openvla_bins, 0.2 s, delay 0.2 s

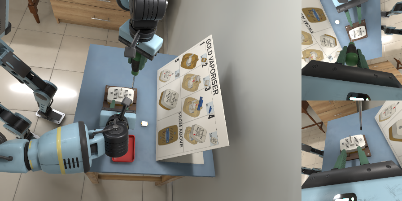R -114 14 733, -9 -46 88, 98 11 15, 34. L -44 -119 622, -17 46 87, -83 -54 12, 29. Camera 758, 18 -46 -87

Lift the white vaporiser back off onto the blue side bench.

128 114 140 114 127 124 79 134 117 132 132 139 124 1
